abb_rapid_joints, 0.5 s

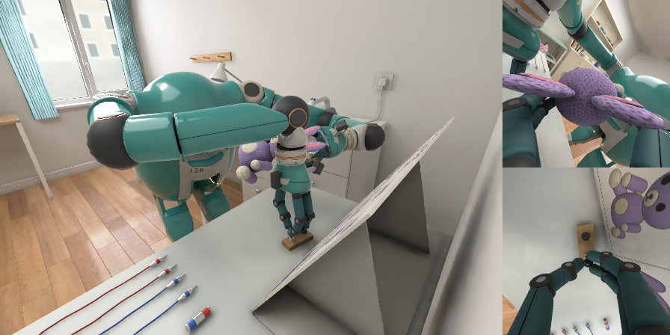R joints 112 38 -70 82 -94 93 -107, 562 -24 52, 7 -2 -100, 99 -10 7, 5, tips 0 -11 146, 12 9 147, -12 12 147. L joints 70 60 -36 92 -22 79 -134, 442 85 176, -45 -89 0, -71 35 61, 81, tips 0 49 146, 12 -49 147, -12 -48 146. Torso joints 382. Base. Camera 855 -341 380, -74 54 -40, 61 79 -5
T_ROB_R: MoveAbsJ [112.1,38.3,-70.3,81.9,-94.1,93.2,-106.5], vmax, fine, tool0;
T_ROB_R: g_MoveTo 4.7;
T_ROB_R: Set_thumb [0.0,-11.3,145.8];
T_ROB_R: Set_index [11.5,9.5,146.9];
T_ROB_R: Set_middle [-11.5,11.5,147.3];
T_ROB_L: MoveAbsJ [70.1,60.3,-35.8,91.6,-21.6,78.6,-134.0], vmax, fine, tool0;
T_ROB_L: g_MoveTo 80.8;
T_ROB_L: Set_thumb [0.0,49.5,145.6];
T_ROB_L: Set_index [11.5,-48.7,146.8];
T_ROB_L: Set_middle [-11.5,-48.2,146.5];
Set_torso [381.6];
Set_base [0.0,0.0,0.0];

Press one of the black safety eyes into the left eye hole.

T_ROB_R: MoveAbsJ [120.5,39.0,-66.0,79.8,-87.9,101.0,-108.6], vmax, fine, tool0;
T_ROB_R: g_MoveTo 0.0;
T_ROB_R: Set_thumb [0.0,-6.6,144.1];
T_ROB_R: Set_index [11.5,8.0,146.2];
T_ROB_R: Set_middle [-11.5,6.8,145.5];
T_ROB_L: MoveAbsJ [70.0,60.3,-35.7,91.6,-21.5,78.6,-134.0], vmax, fine, tool0;
T_ROB_L: g_MoveTo 65.9;
T_ROB_L: Set_thumb [0.0,22.3,141.9];
T_ROB_L: Set_index [11.5,-26.0,144.8];
T_ROB_L: Set_middle [-11.5,-26.4,144.5];
